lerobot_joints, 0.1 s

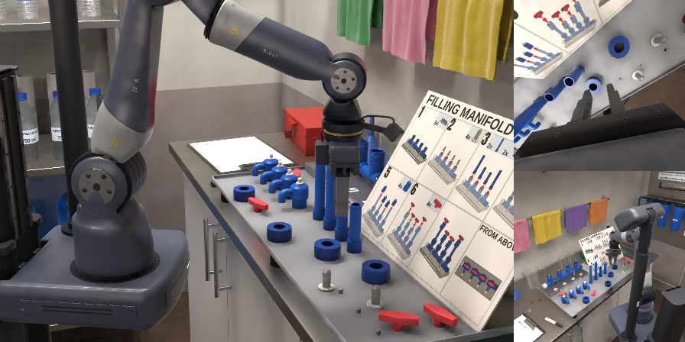R joints 1 23 90 1 67 -6, 472 -7 151, 0 1 -100, 9 -100 -1, 30. Torso joints 532. Base. Camera 473 -1126 580, -12 94 -31, 99 13 -1
{"j1.pos": 1.2, "j2.pos": 22.8, "j3.pos": 90.3, "j4.pos": 0.5, "j5.pos": 66.7, "j6.pos": -6.5, "grip.pos": 27, "t1.pos": 532.0, "forward.pos": 0.0, "left.pos": 0.0, "turn_left.pos": 0.0}

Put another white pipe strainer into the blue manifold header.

{"j1.pos": 8.1, "j2.pos": 23.9, "j3.pos": 91.9, "j4.pos": -0.2, "j5.pos": 64.5, "j6.pos": -13.0, "grip.pos": 27, "t1.pos": 532.1, "forward.pos": 0.0, "left.pos": 0.0, "turn_left.pos": 0.0}
